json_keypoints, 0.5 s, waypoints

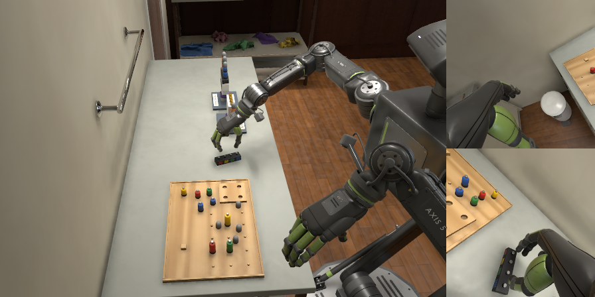R 429 -462 69, 1 0 -100, 100 -6 1, 45, tips 15 17 124, 24 77 125, 6 77 125, -10 40 66, -21 39 60. L 456 223 336, 0 0 -100, -100 0 0, 96, tips 15 12 123, 21 -106 124, 4 -106 125, -13 -107 122, -28 -104 102. Base. Camera 758 646 949, -21 -76 -61, -96 28 -1
{"right": {"points": [427.3, -463.0, 189.3, 396.2, -460.4, 69.0, 461.2, -464.6, 69.7], "thumb": [14.9, 16.7, 124.1], "index": [24.0, 76.7, 125.3], "middle": [6.3, 77.0, 124.7], "ring": [-9.6, 40.3, 65.9], "little": [-21.1, 38.9, 59.6]}, "left": {"points": [456.2, 222.5, 455.9, 397.9, 222.8, 336.0, 513.9, 222.8, 335.7], "thumb": [15.0, 12.0, 123.1], "index": [21.1, -105.7, 124.2], "middle": [4.0, -106.2, 125.3], "ring": [-12.6, -106.9, 121.5], "little": [-28.2, -104.4, 102.2]}, "base": [0.0, 0.0, 0.000]}

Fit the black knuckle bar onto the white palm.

{"right": {"points": [427.1, -462.8, 191.4, 402.6, -443.0, 71.0, 454.4, -483.2, 71.8], "thumb": [14.9, 16.3, 124.1], "index": [24.0, 76.9, 125.3], "middle": [6.3, 76.6, 124.7], "ring": [-9.6, 40.3, 66.0], "little": [-20.8, 38.8, 59.6]}, "left": {"points": [456.2, 222.6, 455.8, 398.0, 222.8, 335.9, 514.0, 222.8, 335.7]}}
